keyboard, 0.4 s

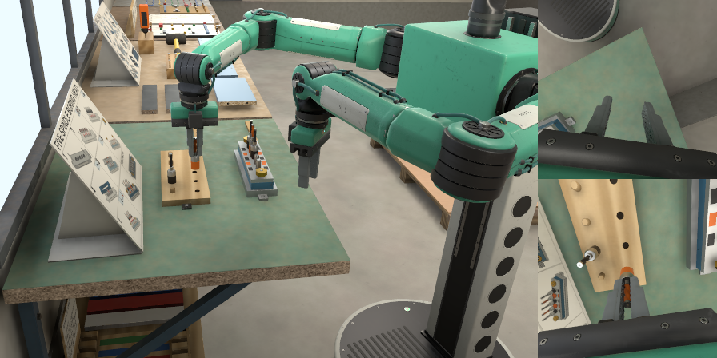R -164 553 1225, -1 100 0, 98 1 19, 9. L 101 508 1009, 0 100 0, -42 0 -91, 42. Base. Camera 675, 2 46 89, 100 -4 0

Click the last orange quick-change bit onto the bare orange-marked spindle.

R> d77 r28 w45 x9
